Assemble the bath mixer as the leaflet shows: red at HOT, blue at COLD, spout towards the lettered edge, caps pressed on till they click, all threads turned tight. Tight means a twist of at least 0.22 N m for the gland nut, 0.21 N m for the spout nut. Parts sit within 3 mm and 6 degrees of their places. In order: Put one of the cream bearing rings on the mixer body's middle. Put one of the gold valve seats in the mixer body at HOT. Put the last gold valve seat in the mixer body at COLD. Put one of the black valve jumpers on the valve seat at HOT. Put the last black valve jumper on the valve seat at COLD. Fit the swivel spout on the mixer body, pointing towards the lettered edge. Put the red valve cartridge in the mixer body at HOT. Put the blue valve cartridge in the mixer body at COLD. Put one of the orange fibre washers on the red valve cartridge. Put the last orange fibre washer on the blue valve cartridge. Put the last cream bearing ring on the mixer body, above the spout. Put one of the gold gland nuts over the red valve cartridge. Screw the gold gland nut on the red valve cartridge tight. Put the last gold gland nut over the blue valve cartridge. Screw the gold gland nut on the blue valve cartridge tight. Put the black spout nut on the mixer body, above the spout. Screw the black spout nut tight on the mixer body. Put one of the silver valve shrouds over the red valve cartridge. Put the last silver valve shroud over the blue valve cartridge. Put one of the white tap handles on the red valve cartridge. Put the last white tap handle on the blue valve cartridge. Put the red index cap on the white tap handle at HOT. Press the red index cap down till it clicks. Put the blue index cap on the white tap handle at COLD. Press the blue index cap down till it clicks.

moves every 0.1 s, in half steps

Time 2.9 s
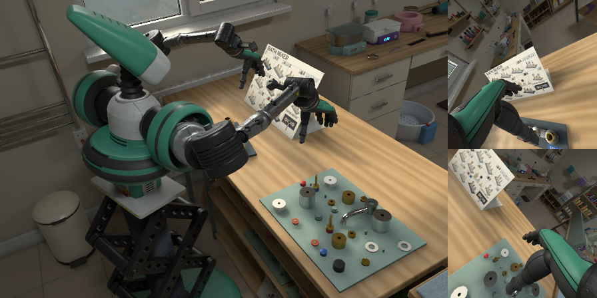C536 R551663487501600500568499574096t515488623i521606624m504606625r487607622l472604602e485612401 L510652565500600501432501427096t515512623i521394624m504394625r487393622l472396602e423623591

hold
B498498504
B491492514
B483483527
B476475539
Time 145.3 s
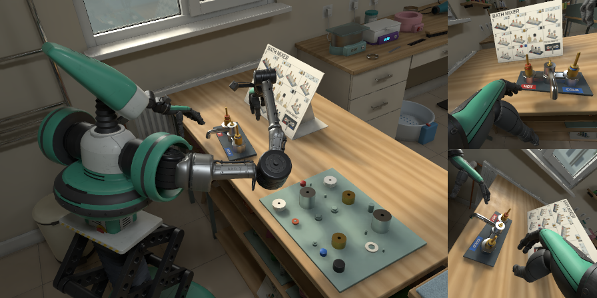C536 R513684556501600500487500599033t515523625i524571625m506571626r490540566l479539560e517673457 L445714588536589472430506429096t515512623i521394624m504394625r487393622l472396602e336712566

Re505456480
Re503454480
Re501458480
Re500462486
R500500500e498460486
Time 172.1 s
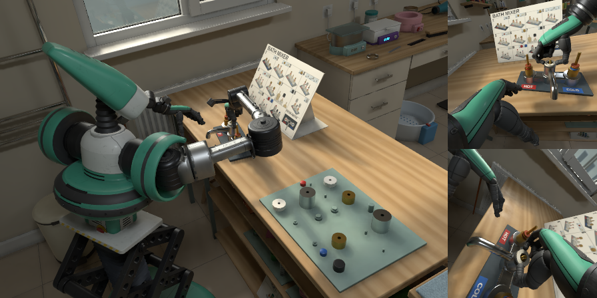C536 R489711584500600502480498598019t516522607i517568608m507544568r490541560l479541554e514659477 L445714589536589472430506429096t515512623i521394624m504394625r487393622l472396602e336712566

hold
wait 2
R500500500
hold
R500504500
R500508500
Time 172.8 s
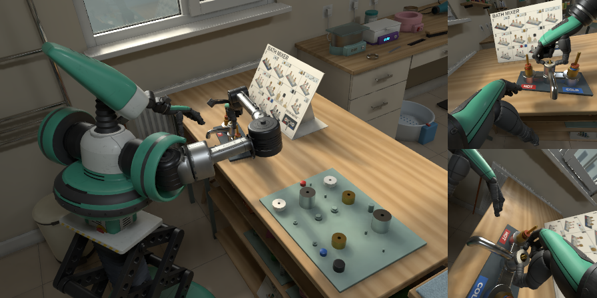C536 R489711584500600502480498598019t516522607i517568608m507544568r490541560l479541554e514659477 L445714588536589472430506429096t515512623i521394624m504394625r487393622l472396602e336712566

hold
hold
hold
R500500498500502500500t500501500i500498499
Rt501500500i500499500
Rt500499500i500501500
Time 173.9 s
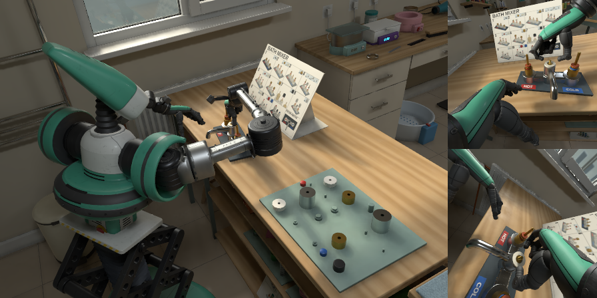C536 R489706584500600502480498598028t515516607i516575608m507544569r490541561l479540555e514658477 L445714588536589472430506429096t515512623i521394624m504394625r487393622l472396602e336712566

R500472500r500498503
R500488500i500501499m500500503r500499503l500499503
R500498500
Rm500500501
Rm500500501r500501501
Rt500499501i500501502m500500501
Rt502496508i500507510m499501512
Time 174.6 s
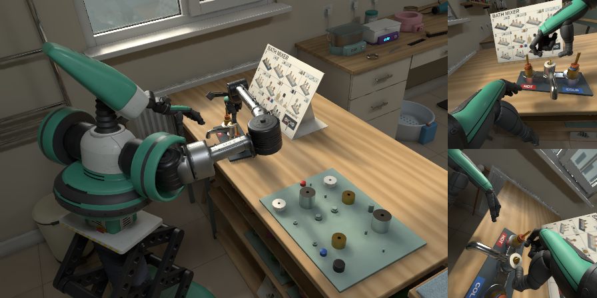C536 R489704584500600502480498598030t516516607i516578609m506543575r490540565l478539559e514657477 L445714588536589472430506429096t515512623i521394624m504394625r487393622l472396602e336712566

Rt502487515i502517516m498510532r500500501
Rt499478515i505523514m499539547
Rt498478508i507519506m501559537
Rt499486502i506509501m502545518
Rt499494500i503503500m501526502
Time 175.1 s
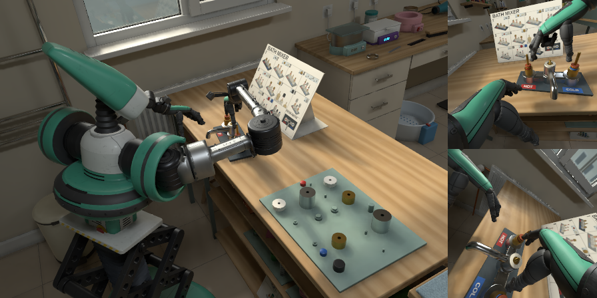C536 R489704584500600502480498598096t516490624i523605624m506598626r490540566l478539559e514657477 L445714588536589472430506429096t515512623i521394624m504394625r487393622l472396602e336712566

Rt500497500m500511500
Rm500507500
hold
R500494500t500502501i500497501m500496500
R503476496t499508501i500491500m500490499
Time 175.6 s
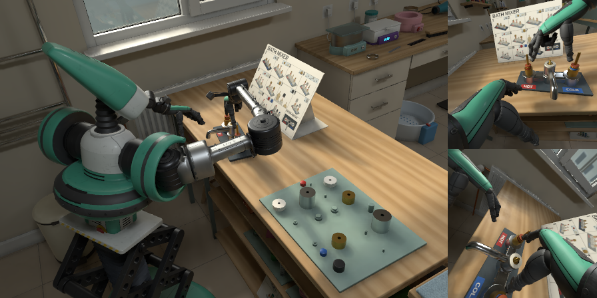C536 R489703584500600502480498598096t516489623i523602626m506604626r490540566l478539559e514657477 L445714588536589472430506429096t515512623i521394624m504394625r487393622l472396602e336712566

R509458491500502500500t499511501i500489500m500489500
R524446473500504500500t500513501i501491499m500488500e506480473
R541450453i501491499m500488500e511482451
R562468432500506500500i500488500m500488500e516496427
R574490419498506500500t500503498i500488500m500488500e515510417
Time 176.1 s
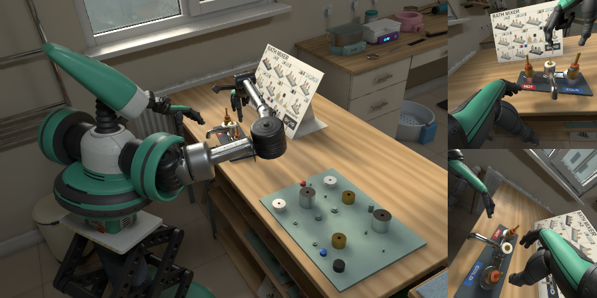C536 R498693573500600503484498599065t515504625i524583625m506584625r490540566l478539559e516653468 L445714588536589472430506429096t515512623i521394624m504394625r487393622l472396602e336712566

R577508412498508500500t500507499i500494500m500495500e511514407
R576510414498506500500t500510500i500497500m500496500
R577514412498508500500t500501500i500498500
R577518412498508502500t500504500i500496500m500495499r500500498l501500499
R578514414498508502500t500503500i500500501m500499500r499500500l500500501
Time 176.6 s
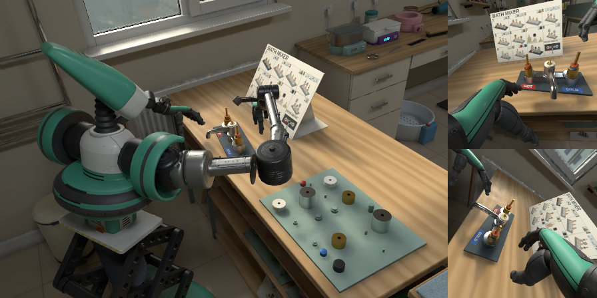C536 R517696551500600502490498600050t515511625i524577625m506577625r490540565l479539559e517658445 L445714588536589472430506429096t515512623i521394624m504394625r487393622l472396602e336712566

R578514414498508500500i500499500m500499500
R576512414498510500500t500508500i500498500m500498500r500501498l500500499
R577514412498510500500t500502500i500501500m500501500r501500500l501500500
R576514414498510500500i500502500r500500501
R578514414498510500500l500500501
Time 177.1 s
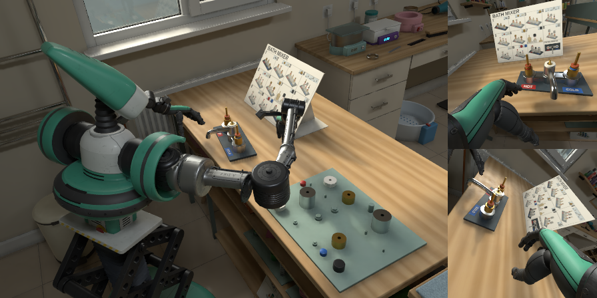C536 R537700530500600501498499600046t515516625i524578626m506578625r490540566l479539559e512662428 L445714588536589472430506429096t515512623i521394624m504394625r487393622l472396602e336712566

R578516414498510500500
R579514412500508500500
R577514412500508500500e481510463
R578514414498510500500e484510472
R578514414498510500500e487510478
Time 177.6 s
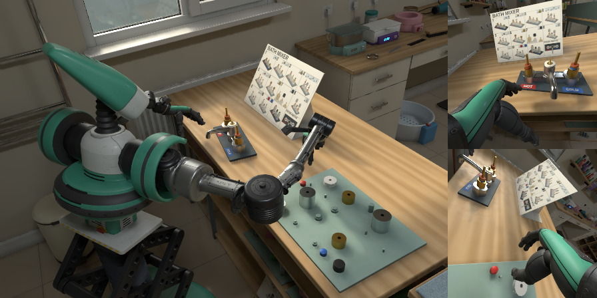C536 R556704508500600500506500600047t515516625i524578625m506578625r490540566l478539560e507664417 L445714588536589472430506429096t515512623i521394624m504394625r487393622l472396602e336712566

R578512414498508500500e490504483
R577514412498506500500e494504487
R576516414498506500500e499502494
R574522417498506500500e502500502
R567528424500506500500e505500507
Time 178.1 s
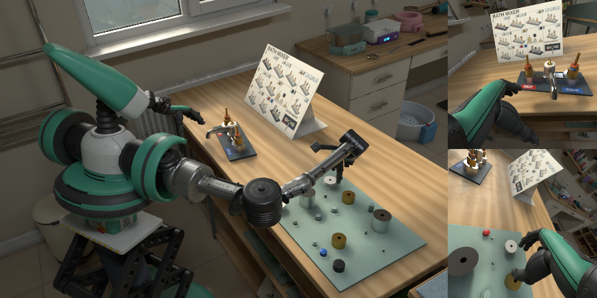C536 R575708486500600500512500599047t515516625i524578625m506578625r490540566l478539560e506665415 L445714588536589472430506429096t515512623i521394624m504394625r487393622l472396602e336713566

R552536441
R536542460498504500500
R517540480
R505534493
R500520498
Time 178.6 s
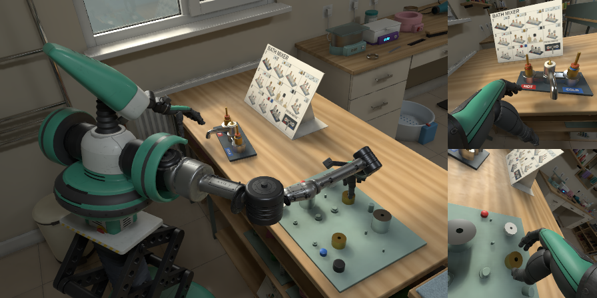C536 R581718479499600500514500599047t515516625i524578625m506578625r490540566l478539560e507665417 L445714588536589472430506429096t515512623i521394624m504394625r487393622l472396602e336713566

hold
hold
hold
R500506502
R502516502
R500530502
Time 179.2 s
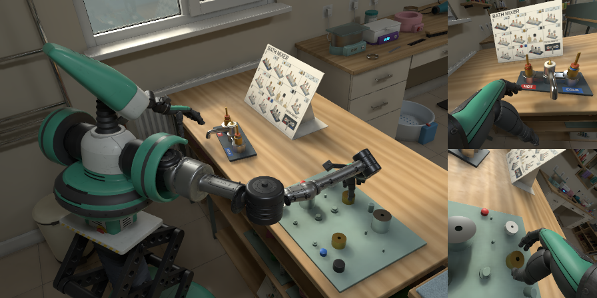C536 R582720479500600500514500599047t515516625i524578625m506578625r490540566l478539560e507665418 L445714588536589472430506429096t515512623i521394624m504394625r487393622l472396602e336713566

R500536500t500503500i500497500m500498500
R500530498t500506500i500495500m500495500
R500518498i500495500
Rt500505500i500495500m500495500
R498500502502502500500t499500500i500495500m500495500
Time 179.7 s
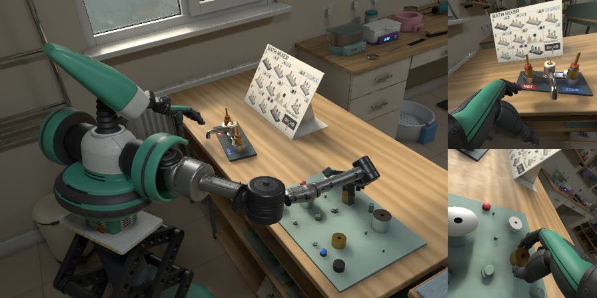C536 R582726479500600500514500599037t515521625i524573626m506572625r490540566l478539560e508665418 L445714588536589472430506429096t515512623i521394624m504394625r487393622l472396602e337713566

Rt500499500i500495500
R500500500500500500500t500502500i500499500m501500500
Rt501511498i499498499m500499499r500500499l501500499
Rt502518496i499495498m500496498r500500497l501500497
Rt502519495i499492498m499492497
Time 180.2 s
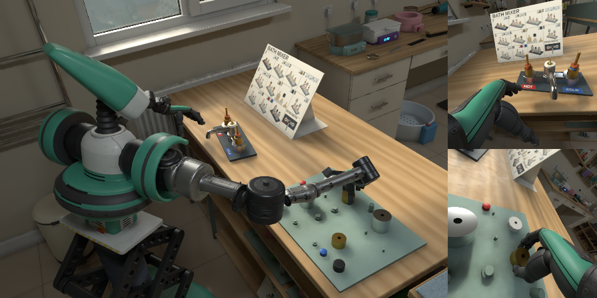C536 R582726479500600500514500599034t515523624i524572625m506571625r490540564l479539558e508665418 L445714588536589472430506429096t515512623i521394624m504394625r487393622l472396602e336713566

Rt501517496i499491498r500500497l501500497
Ri499490498m500491498r500500497l501500497
R498490500
R498478500r500500497l500500498
R493464507500498498500r500501497l500500498
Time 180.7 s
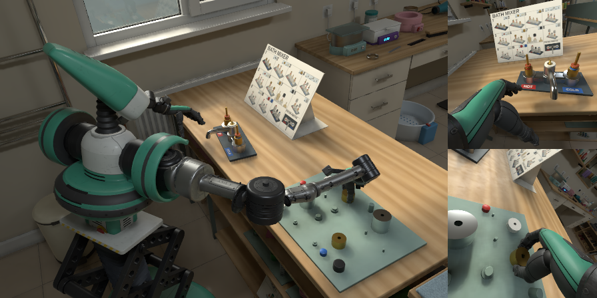C536 R581723479500600500514500599033t515523624i524572625m506571625r490540560l479539554e508665418 L445714588536589472430506429096t515512623i521394624m504394625r487393622l472396602e337713566

R483456520500496498500
R468454542500494500500r500501497l500501498
R451458564500492502500
R437464580500490500500
R427468589500488500500r500501499l500501499
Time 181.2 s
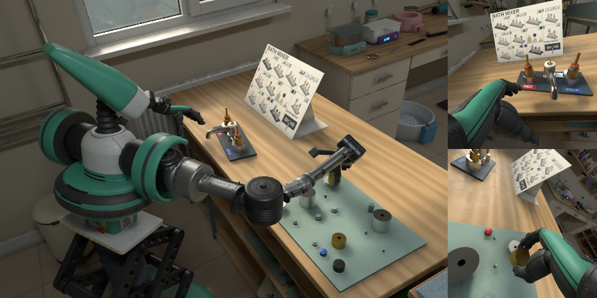C536 R571714493500600500508500600033t515523624i524572625m506571625r490541557l478540552e507664417 L445714588536589472430506429096t515512623i521394624m504394625r487393622l472396602e336713566

R425472591500488500500
R425474593502488502500
R425476595502486502500r500502499l500501500
R425476595500484500500
R425474593500484500500
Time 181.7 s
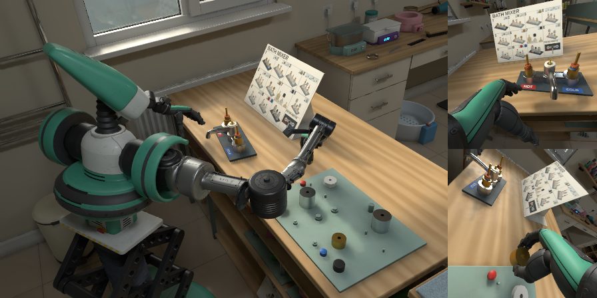C536 R552707517500600499496501600033t515523624i524572625m506571625r490543556l478542551e510664422 L445714588536589472430506429096t515512623i521394624m504394625r487393622l472396602e337713566

R425474593502484500500
R425474593502482500500
R425474593500482500500e522490558
R425474593500482500500
R425474593502484500500
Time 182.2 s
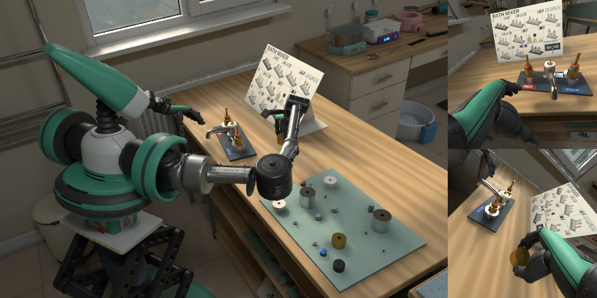C536 R534701540500600500481501598033t515523624i524572625m506571625r490543556l478542551e515662436 L445714588536589472430506429096t515512623i521394624m504394625r487393622l472396602e337713566

R425476593502484502500
R425474593502482500500
R427474593500482500500
R425476593500484500500e502484591
R425474593502484500500e496482592
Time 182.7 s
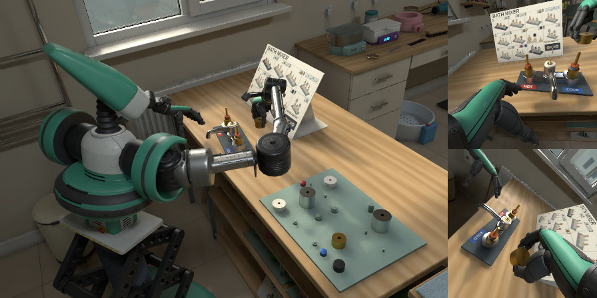C536 R515695563500600499467501594033t515523624i524572625m506571625r490543556l478542551e518660457 L445714588536589472430506429096t515512623i521394624m504394625r487393622l472396602e337713566

R425474591502484500500e489482593
R425474591502486500500e481480592
R425476591500486500500
R425474593502488500500
R425478593502488500500
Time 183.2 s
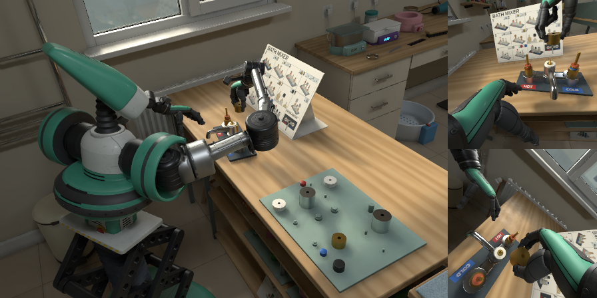C536 R496689586499600499455500590033t515523624i524572625m506571625r490543556l478542551e512656481 L445714588536589472430506429096t515512623i521394624m504394625r487393622l472396602e336712566

R429486591502490498500
R434500584502492498500
R449520562502494500500e461504561
R471538532502496500500e482510530
R492544511
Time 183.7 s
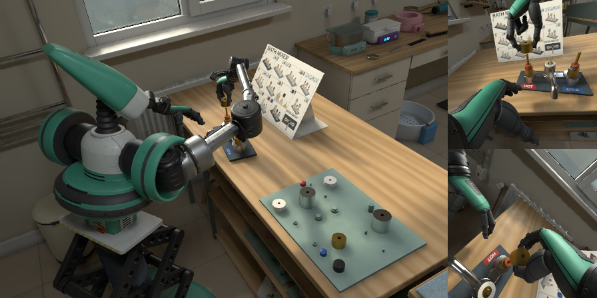C536 R484693602500600500450500587033t515523624i524572625m506571625r490543556l478542551e502656500 L445714589536589472430506429096t515512623i521394624m504394625r487393622l472396602e337713566

R502540500
R502526498
hold
R498502500
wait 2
R500502500
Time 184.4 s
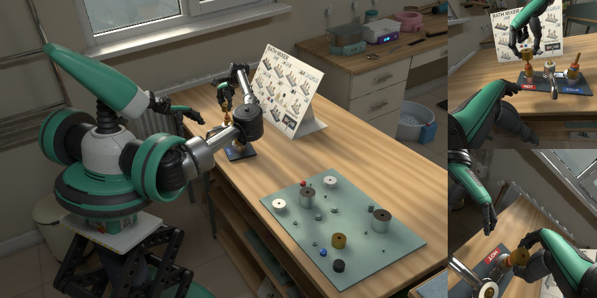C536 R484698602500600500450500587033t515523624i524572625m506571625r490543556l478542551e503659499 L445714588536589472430506429096t515512623i521394624m504394625r487393622l472396602e337713566

R500506500
R500520500
R498532500
R498540498
R500540498
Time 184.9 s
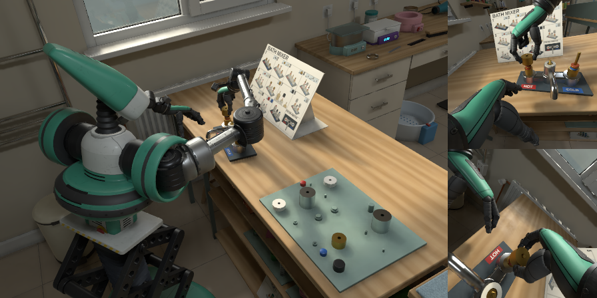C536 R484704602500600500450500587033t515523624i524572625m506571625r490543556l478542551e503662499 L445714588536589472430506429096t515512623i521394624m504394625r487393622l472396602e337713566

R500528500
R500518500
hold
hold
R500498498
